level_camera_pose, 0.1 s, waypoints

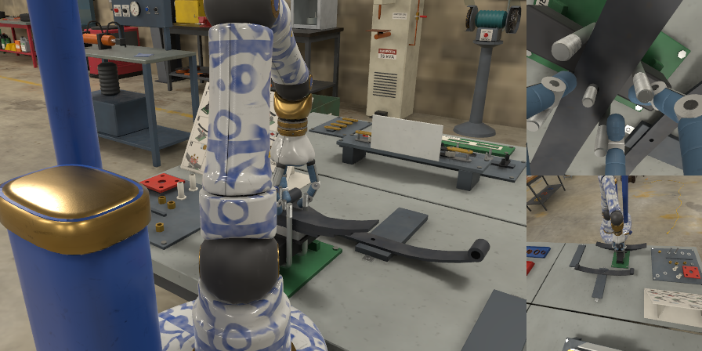R 52 433 925, -1 100 -2, 61 3 79, 43, tips 0 -46 146, 19 12 147, -17 12 146. Base. Camera 1441, -1 38 93, 100 2 0
R513608481499600498561503579043t500500500i500500500m500500500 B500500500

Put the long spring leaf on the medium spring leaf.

R513606481499600497561503579112t500489501i539522497m455523496
